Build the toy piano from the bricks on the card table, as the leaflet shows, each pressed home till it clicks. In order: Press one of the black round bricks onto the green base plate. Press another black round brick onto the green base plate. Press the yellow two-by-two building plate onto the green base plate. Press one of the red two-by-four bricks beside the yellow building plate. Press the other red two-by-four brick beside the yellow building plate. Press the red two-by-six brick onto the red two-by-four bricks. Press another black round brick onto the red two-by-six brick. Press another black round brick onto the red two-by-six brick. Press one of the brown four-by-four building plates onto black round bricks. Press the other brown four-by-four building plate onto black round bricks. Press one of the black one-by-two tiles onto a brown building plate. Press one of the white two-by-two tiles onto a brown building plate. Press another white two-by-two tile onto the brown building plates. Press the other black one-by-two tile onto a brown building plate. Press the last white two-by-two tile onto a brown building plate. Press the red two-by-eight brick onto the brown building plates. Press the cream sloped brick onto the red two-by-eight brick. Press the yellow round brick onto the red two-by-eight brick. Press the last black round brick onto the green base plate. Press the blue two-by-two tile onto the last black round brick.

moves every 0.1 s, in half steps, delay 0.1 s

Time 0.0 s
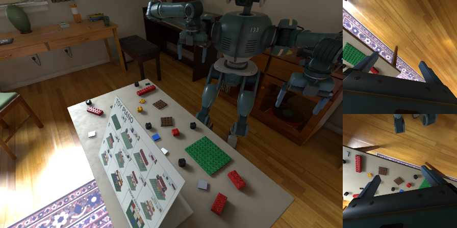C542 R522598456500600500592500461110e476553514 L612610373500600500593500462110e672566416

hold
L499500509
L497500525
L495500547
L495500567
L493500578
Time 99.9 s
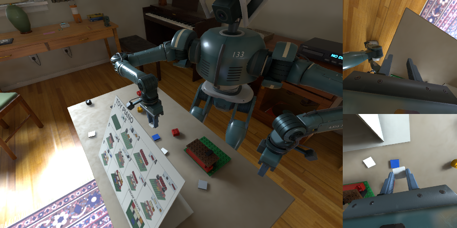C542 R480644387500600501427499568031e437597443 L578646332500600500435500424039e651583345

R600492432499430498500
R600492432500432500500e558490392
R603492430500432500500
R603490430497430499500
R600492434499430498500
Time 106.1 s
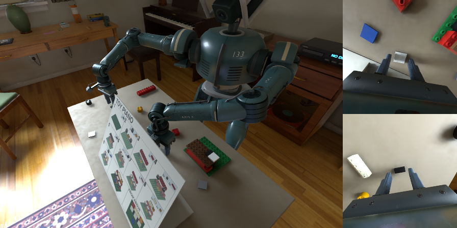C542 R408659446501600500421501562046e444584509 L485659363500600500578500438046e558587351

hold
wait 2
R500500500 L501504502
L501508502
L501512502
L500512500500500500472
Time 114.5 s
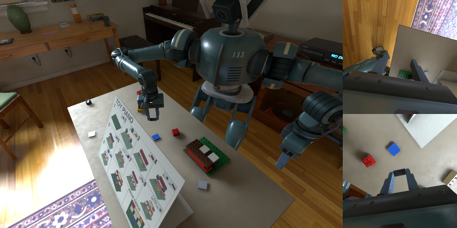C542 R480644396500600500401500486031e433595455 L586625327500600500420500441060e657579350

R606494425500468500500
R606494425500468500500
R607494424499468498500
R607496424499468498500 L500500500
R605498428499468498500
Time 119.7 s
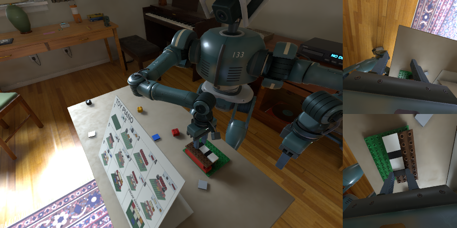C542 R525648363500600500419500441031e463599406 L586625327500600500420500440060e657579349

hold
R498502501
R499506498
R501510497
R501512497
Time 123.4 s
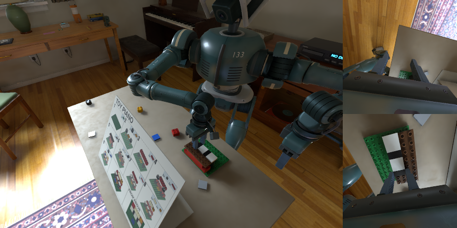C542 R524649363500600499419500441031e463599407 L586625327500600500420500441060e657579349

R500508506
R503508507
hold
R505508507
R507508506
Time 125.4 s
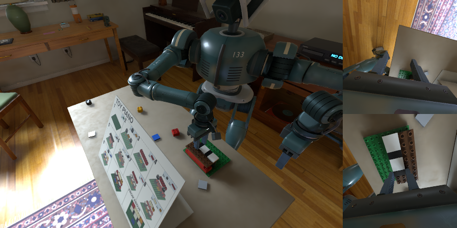C542 R525649363500600500419500441031e464599406 L586625327500600500420500441060e657579349

R494508500
R494508500
R494508502
R493508503
hold
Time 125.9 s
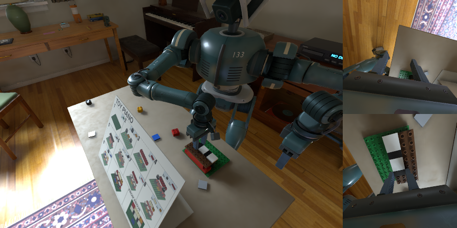C542 R524649363500600499419500441031e463599406 L586625327500600500420500441060e657579349

R495508504
R498508505
R499508507
R499508507
hold
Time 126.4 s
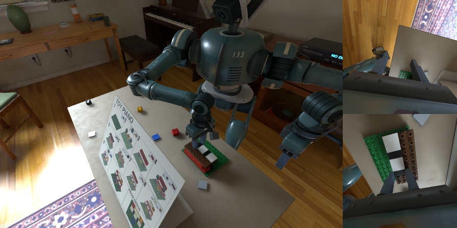C542 R524649363500600499419500441031e463599407 L586625327500600500420500441060e657579349

R500508506
R501508508
hold
R502508506
R502508506
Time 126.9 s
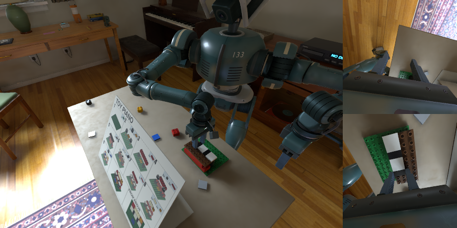C542 R524649364500600499419500441031e462599407 L586625327500600500420500441060e657579349

R505508507
hold
R506508504
R506508504
R507508501
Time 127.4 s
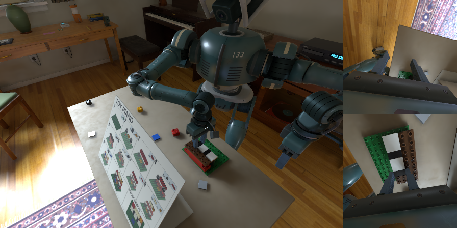C542 R525649364500600500419499441031e463599407 L586625327500600500420500441060e657579349

R507508501
R506508500
R506508498
hold
R504508499
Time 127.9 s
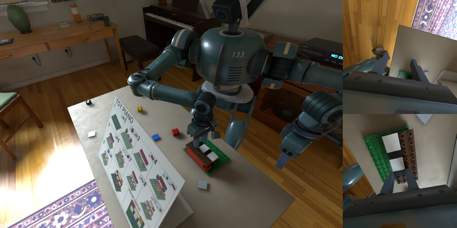C542 R526649364499600500419499441031e464599406 L586625327500600500420500441060e657579349

R503508497
R502506495
hold
R499508496
R499508496
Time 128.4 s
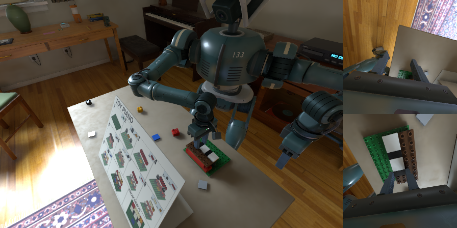C542 R526649363500600500419500441031e464599406 L586625327500600500420500441060e657579349

R496508495
hold
R495506498
R493508499
R493508499
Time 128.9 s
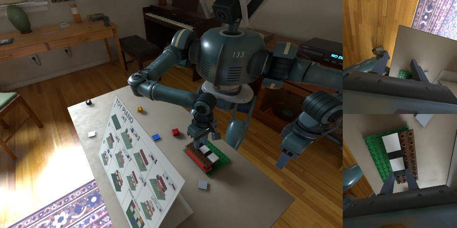C542 R525649363500600500419500441031e464599406 L586625327500600500420500441060e657579349

R494508500
R494506502
R493508505
R496508506
R499508507
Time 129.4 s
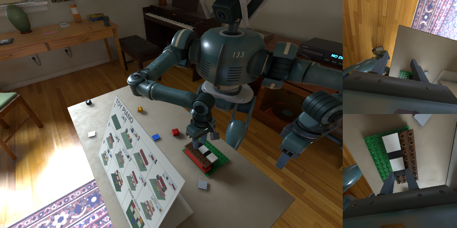C542 R524649363500600499419500441031e463599406 L586625327500600500420500441060e657579349

hold
R503508507
hold
R504508505502502499500
R505508502502504499500
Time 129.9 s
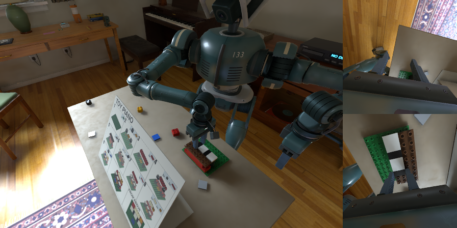C542 R524649364500600499419499441031e463599407 L586625327500600500420500441060e657579349

R505508502502500499500
R503508503502494499500
R503508501502492499500
R502508499502496499500
R504508499502500499500
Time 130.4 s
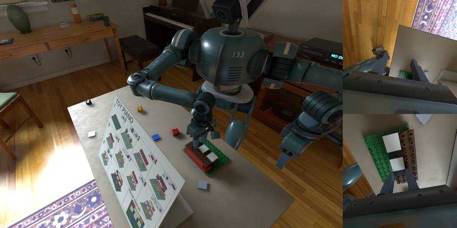C542 R525649364499600500420499440031e463599406 L586625327500600500420500441060e657579349

R502508499
hold
R499506498501504497500
hold
R497508499502500499500
R496508501500494500500
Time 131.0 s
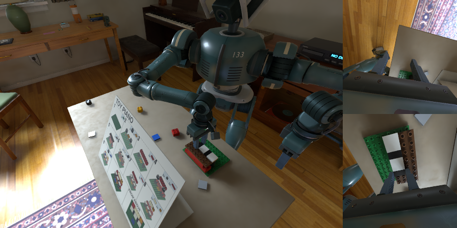C542 R525649363500600500419500442031e463599406 L586625327500600500420500441060e657579349

hold
R498508501502498499500
R496508501503504501500
R497508503502506499500
R499508503502502499500
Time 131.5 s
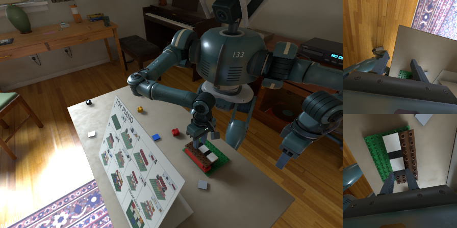C542 R525649363500600499419499441031e463599406 L586625327500600500420500440060e657579349

R500508504502496499500
R500508504503494501500
R501508504
R503508503502502499500
R505508502502506499500
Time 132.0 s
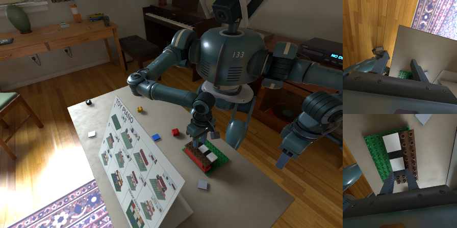C542 R525649364499600499420499440031e463599406 L586625327500600500420500441060e657579349

hold
R504508500502498499500
R502508499502492499500
R501508497
R499506498501500497500
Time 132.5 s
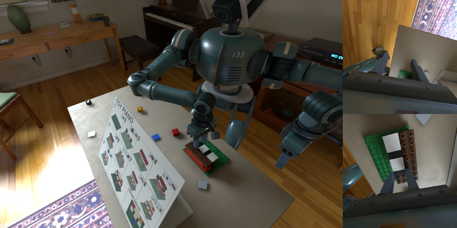C542 R525649364499600500420499440031e464599406 L586625327500600500420500441060e657579349

R499508498
R497508497502502499500
R495508498502504499500
R494508500
R494508502500498500500
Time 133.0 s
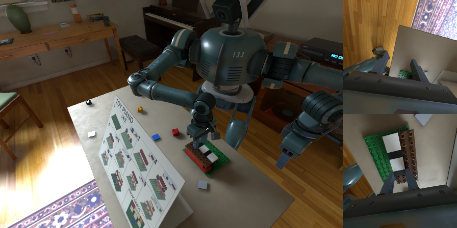C542 R525649363500600500419500442031e463599406 L586625327500600500420500440060e657579349

R496508506502494499500
hold
R499508507502500499500
R502508506503506501500
R504508505
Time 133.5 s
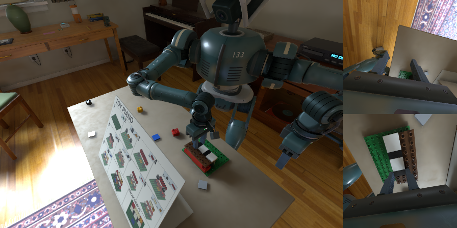C542 R524649364500600499420500440031e463599407 L586625327500600500420500441060e657579349

R504508505502500499500
R506508504501494497500
R507508501502494499500
R506508500502498499500
R506508500502504499500
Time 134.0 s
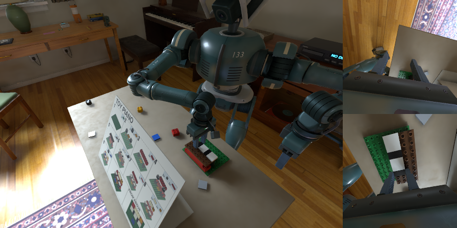C542 R525649364499600500420499440031e463599406 L586625327500600500420500441060e657579349

R504506499501506497500
R501508497501502497500
R500508496502496499500
R499508496502492499500
R496508495502496499500
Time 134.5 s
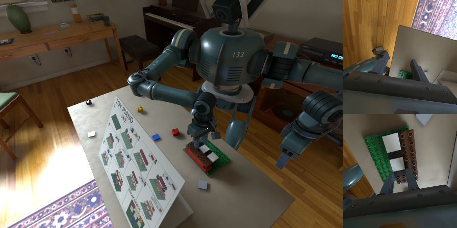C542 R526649363499600500420499440031e464599406 L586625327500600500420500441060e657579349

R495508498502502499500
R496508500502504499500
R494506500500506500500
R492508501
R493508503502498499500
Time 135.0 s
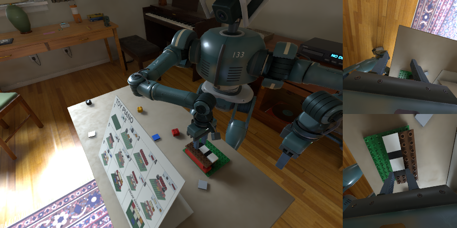C542 R525649363500600499419499442031e463599406 L586625327500600500420500441060e657579349

R495508504502494499500
hold
R500508504502500499500
R500508504502504499500
R500508506
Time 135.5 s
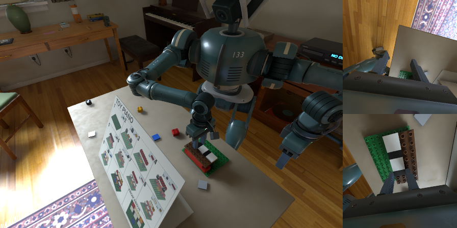C542 R524649363500600499420500441031e463599407 L586625327500600500420500441060e657579349

R500508506503500501500
R500508506503496501500
R502508506502494499500
R503508507502498499500
R504508505502504499500
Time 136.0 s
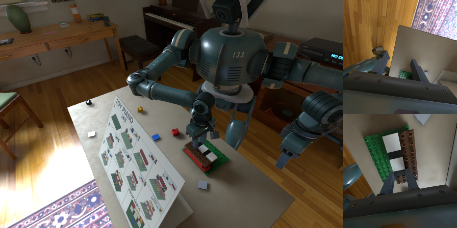C542 R524649364500600499420499440031e463599407 L586625327500600500420500441060e657579349

R503508503502506499500
R503508503502502499500
R505508502502496499500
R505508502502494499500
R504508500
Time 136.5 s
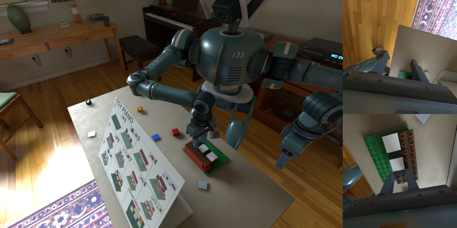C542 R525649364499600499420499441031e463599406 L586625327500600500420500441060e657579349

R504508500502500499500
R506508498502504499500
R506506498501506497500
hold
hold
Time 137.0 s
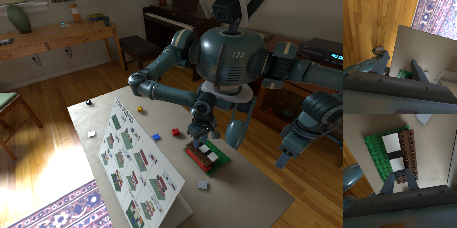C542 R526649364500600499419499442031e464599406 L586625327500600500420500441060e657579349

R501508502502500499500
hold
R500500500
R501500502502498499500
R501502502504496499510
R501502502502498499506
R500502500
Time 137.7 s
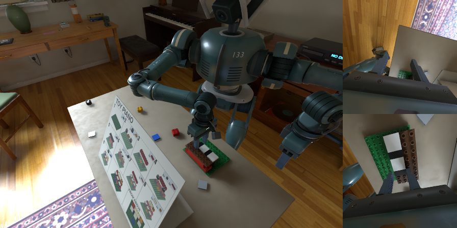C542 R526649364500600501419500441039e464599406 L586625327500600500420500441060e657579349

hold
R500498500
R500490500
R500486500
R498488501
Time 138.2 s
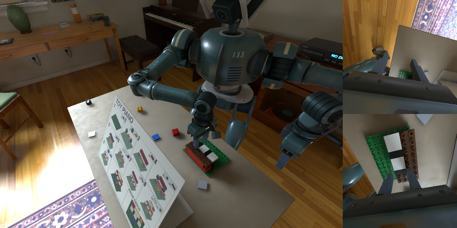C542 R526648364500600501419500441037e464598406 L586625327500600500420500441060e657579349

R498496501499500498476
hold
R500506500
R502510499
R500514500
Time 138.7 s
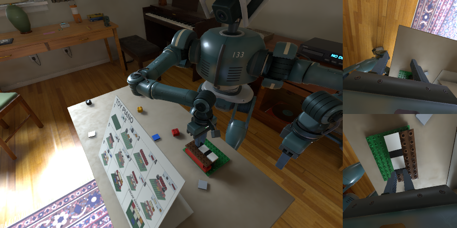C542 R525648364501600500419501441013e463599406 L586625327500600500420500441060e657579349

R500514500
R500512500
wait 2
R500508500
R498500501
R493486505503504501500
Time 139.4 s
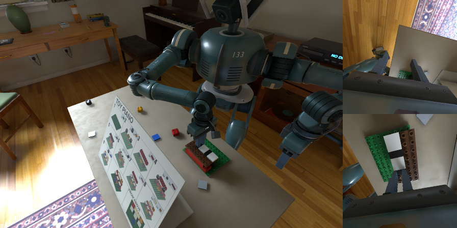C542 R526649364501600500419501441013e463599406 L586625327500600500420500441060e657579349

R485470510500512500500
R462464528500522500500
R433472547500532500533
R410488560500538500500
R398498569500544500500
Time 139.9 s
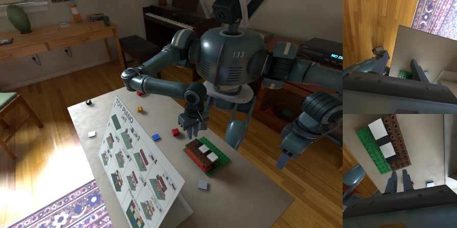C542 R513642373501600500408500460025e452596416 L586625327500600500420500441060e657579349

R396506574502546499500
R394510573502546499500
R394512573500546500500
R394512573501546502500
R393512571501546502500
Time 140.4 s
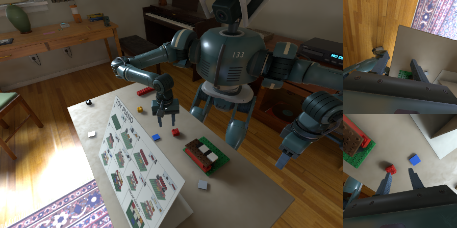C542 R485644392501600500400501501046e435597448 L586625327500600500420500441060e657579349

R392512569502544499500
R387512563502546499500
R383512552500546500500
R377514537501546502500
R373514523501546502500
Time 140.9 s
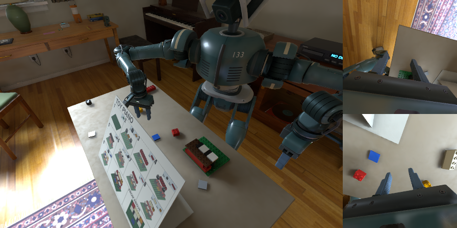C542 R455647406501600500409501541046e433594478 L586625327500600500420500441060e657579349

R375514505500544500500
R375514490500544500500
R376516475500546500500e495500472
R379516462500546500500
R379514456501546502500
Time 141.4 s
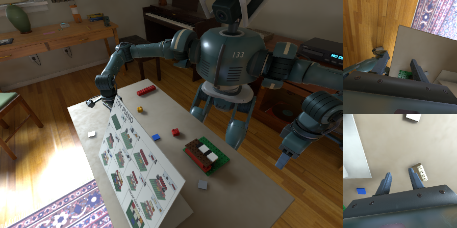C542 R422651403502600500433501575046e433594477 L586625327500600500420500441060e657579349

R385518456501544502500
R394520456499540503500
R409524461499536503500
R439526473499526503500
R467528483499516503500
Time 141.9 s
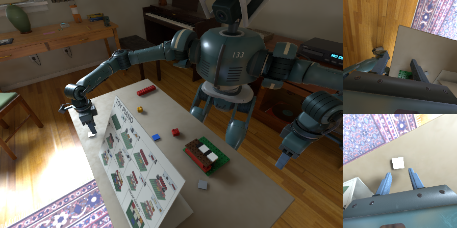C542 R397657394501600500462501593046e433597460 L586625327500600500420500441060e657579349

R488518492
R496508495
R501500497500500500500
R501500497
hold
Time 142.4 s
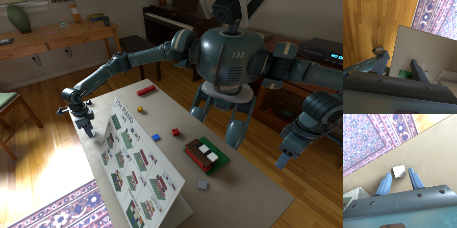C542 R395660393501600499465501594046e433598458 L586625327500600500420500441060e657579349

hold
R500504500500504500500
R500508500500508500500
R500512500
R500512500500502500472
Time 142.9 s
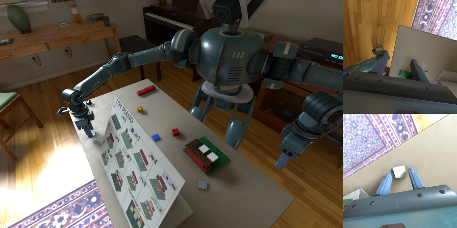C542 R395661393501600499468501595046e433599457 L586625327500600500420500441060e657579349

R500510500
hold
R500502500
hold
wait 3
R504488500500496500500
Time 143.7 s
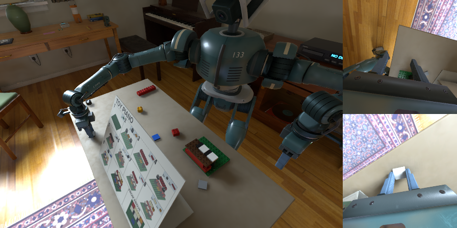C542 R396662393501600499468501595031e434599457 L586625327500600500420500441060e657579349

R516476502500492500500
R540470508501482502500
R569476515500472500500
R596480519500462500500
R615484523502456499500
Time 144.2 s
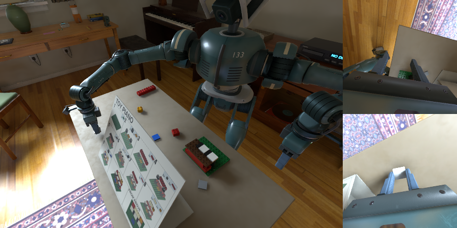C542 R409656396500600499450501587031e433597467 L586625327500600500420500441060e657579349

R622486524502452499500
R624488525501452497500
R624490525501452497500
R626490525502452499500
R626490523502452499500
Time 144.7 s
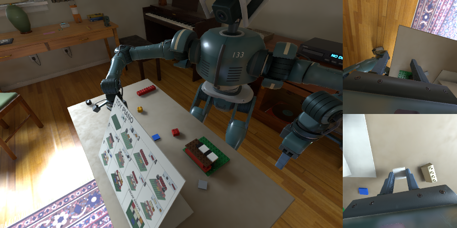C542 R441653402500600500419500558031e433595477 L586625327500600500420500441060e657579349

R625490521501452497500e499494492
R627490511501450497500
R628486498500450500500
R627486483500452500500
R623484468499452498500
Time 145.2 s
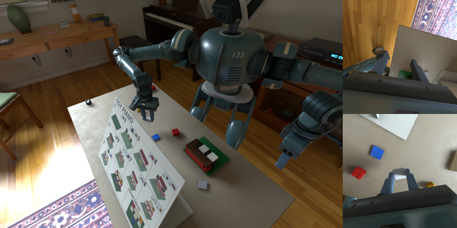C542 R474649404500600500402500519031e433597466 L586625327500600500420500441060e657579349

R619484452501452497500
R613484439502452499500
R603484428500452500500
R598484422500452500500e553496371
R594486417499452498500e565486379
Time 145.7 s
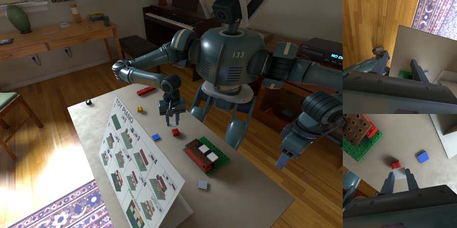C542 R502645388500600501403500475031e442599431 L586625327500600500420500441060e657579349

R591488416499454498500e572488391
R583494421499458498500
R568500434497464499500
R543510457497476499500
R524518475497486499500
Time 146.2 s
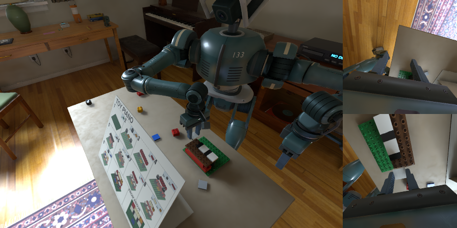C542 R521644370500600501417501444031e458598410 L586625327500600500420500441060e657579349

R509516490500494500500
hold
R498500501500500500500
hold
hold
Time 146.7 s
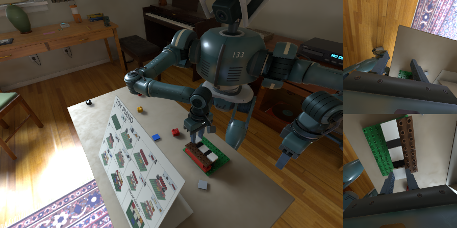C542 R522646369500600501419501442031e460598409 L586625327500600500420500441060e657579349

hold
R499502498
R497504497500498500500
R497508497
R497512499
R500514500
R500514500
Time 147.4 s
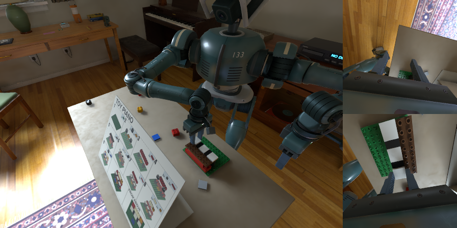C542 R522648368500600501419501441031e459599409 L586625327500600500420500441060e657579349

R500518500
R500522500
R500524500
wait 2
R500514500
R500504500
